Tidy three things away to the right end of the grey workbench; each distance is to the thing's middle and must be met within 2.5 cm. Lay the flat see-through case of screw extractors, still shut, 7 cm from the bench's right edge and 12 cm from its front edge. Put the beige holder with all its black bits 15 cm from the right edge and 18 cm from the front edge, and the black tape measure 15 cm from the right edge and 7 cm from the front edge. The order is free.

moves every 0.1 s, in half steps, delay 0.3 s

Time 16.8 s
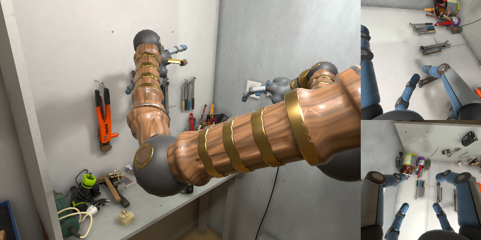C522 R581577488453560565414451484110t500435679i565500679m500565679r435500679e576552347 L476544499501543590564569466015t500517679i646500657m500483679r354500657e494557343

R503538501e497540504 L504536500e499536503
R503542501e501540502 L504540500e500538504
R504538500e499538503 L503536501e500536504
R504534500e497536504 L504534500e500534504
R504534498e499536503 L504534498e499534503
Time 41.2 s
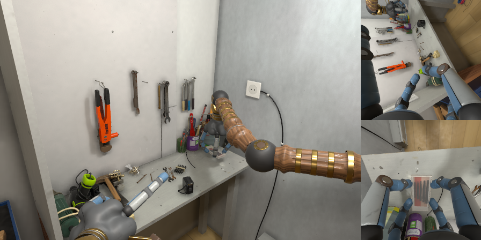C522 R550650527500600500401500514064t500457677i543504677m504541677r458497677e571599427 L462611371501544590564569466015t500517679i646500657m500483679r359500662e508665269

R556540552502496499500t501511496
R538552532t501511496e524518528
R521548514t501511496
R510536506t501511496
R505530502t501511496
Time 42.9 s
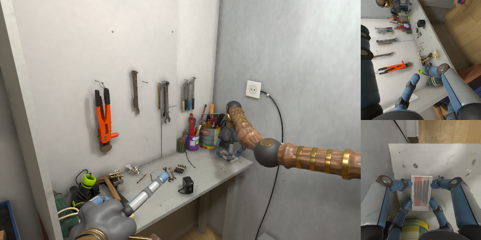C522 R571669548500600500400500508066t500456678i543505678m505542677r458495677e584607445 L462611371501544590564569466015t500517679i646500657m500483679r359500662e508665269

Rt500488501i513496501m497514501r487503501
Rt500485501i516495501r485504501
Rt500489501i516494501m497510501r490503501
Rt500493501i513496501m498505501r494502501
Rt500499500
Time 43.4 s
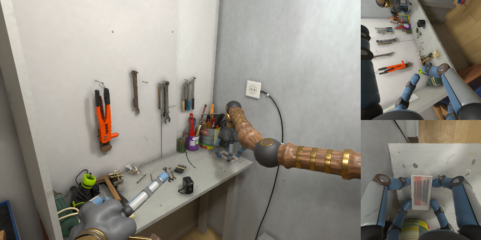C522 R571669548500600500400500508082t500448678i550503678m503550678r450497678e584607445 L462611371501544590564569466015t500517679i646500657m500483679r359500662e508665269

Rt500502500i498500501m499498500r503501500
Rt500509499i486501499m499489498r511500498
Rt500514497i477502496m500481495r520500495
Rt500500501i497501500m500504500r497500500
Rt500495501i506501501m500510502r491500502
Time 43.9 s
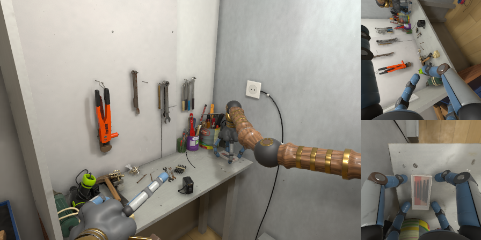C522 R571669548500600500400500508096t500441679i562498679m500556679r443500679e584607445 L462611371501544590564569466015t500517679i646500657m500483679r359500662e508665269

Rt500491502i512500503m498515503r487501503
Rt500493501i505500501m499507501r494500501
Rt500497500
Rt500500499r498500500
Rt500501499i502500500
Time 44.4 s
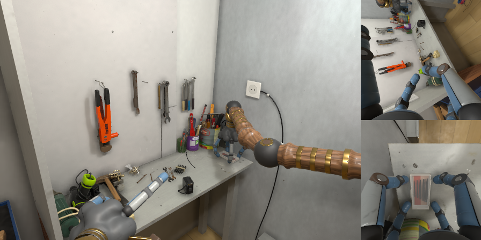C522 R571669548500600500400500508095t500443679i557500679m500557679r443500679e584607445 L462611371501544590564569466015t500517679i646500657m500483679r359500662e508665269

Rt500501500
R502492499m500500501
R502476499i502500501
R501456497m500499500r501500500
R498440496i499500500
R479438486500504500500i499500500
R453448473500512500500e482464487
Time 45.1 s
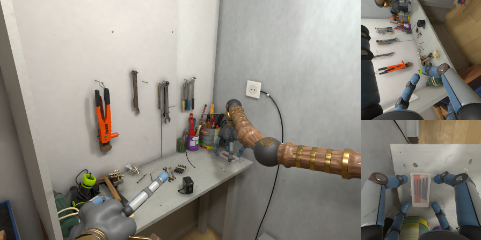C522 R571666548500600500400500508098t500442679i559500679m500559679r441500679e584606445 L462611371501544590564569466015t500517679i646500657m500483679r359500662e508665269

R431468460500516500500e476472477
R420486453498518501500e478484473
R417496452498518501500e482492471
R418498454500518500500e483492473
R420498453500518500500e485490476
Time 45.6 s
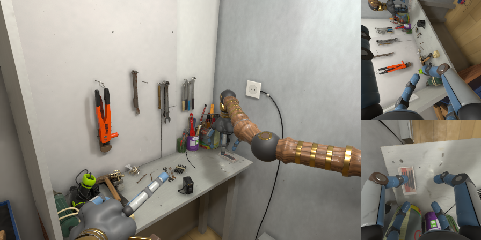C522 R558653541500600500402500517097t500442679i558500679m500558679r442500679e579598441 L462611371501544590564569466015t500517679i646500657m500483679r359500662e508665269

R422498454499518503500e487488484
R431498460499514503500e492488486
R444498469501512502500
R460498476501510502500
R474498482
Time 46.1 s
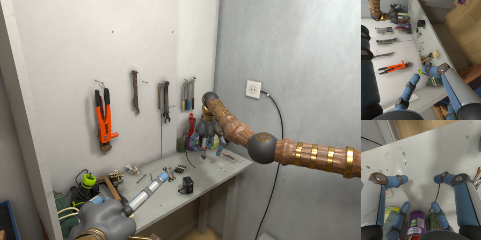C522 R535653528500600500406500535097t500442679i558500679m500558679r442500679e573596432 L462611371501544590564569466015t500517679i646500657m500483679r359500662e508665269

R488498491498502501500
hold
hold
hold
hold
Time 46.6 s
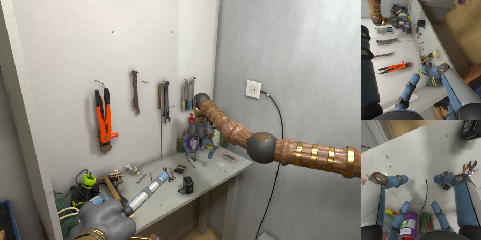C522 R526653523500600500409500540097t500442679i558500679m500558679r442500679e572594430 L462611371501544590564569466015t500517679i646500657m500483679r359500662e508665269

hold
R504500500
hold
R503500501
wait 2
Ri501500500m500501500r498500500
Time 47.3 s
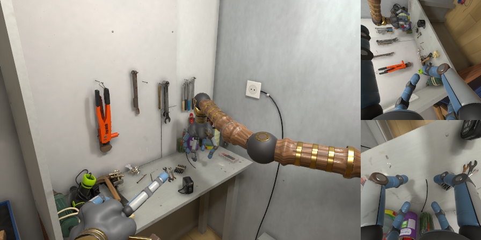C522 R526653524500600500408500540097t500442679i558500679m500558679r442500679e572594430 L462611371501544590564569466015t500517679i646500657m500483679r359500662e508665269

R504498498t500490503i514500502m500510503r486500502
Rt500476504i544500501m500524503r455500501
Rt500458502i566500491m500543501r434500491
Rt500460498i564500484m500542498r436500484
Rt500472496i548500478r452500478
Ri524500485m500514497r476500485
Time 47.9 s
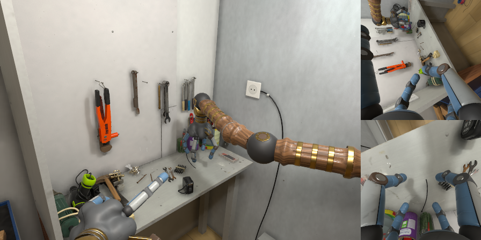C522 R526653524500600500408500540115t500432682i572500682m500567681r427500681e572594430 L462611371501544590564569466015t500517679i646500657m500483679r359500662e508665269

Ri513500489r487500490
Rt500498499m500502499
Ri504500497
R498500496t500508500m500496500
R489502492501500502500t500513500m500490500
